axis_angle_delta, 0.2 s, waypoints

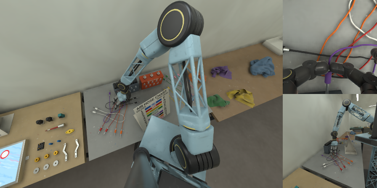R 245 515 32, -20 7 -98, -71 68 19, 0, tips 0 -14 158, 30 95 176, 0 8 160, -30 95 176. Camera -2 229 866, 42 19 -89, 40 -92 0

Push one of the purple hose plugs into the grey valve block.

position: 1.2 1.1 -0.3; rotation: 0.82 0.36 0.45 2.2; thumb: 0.0 0.6 -0.3; index: 0.0 0.0 0.0; middle: 0.0 -1.0 -0.6; ring: 0.0 0.0 0.0
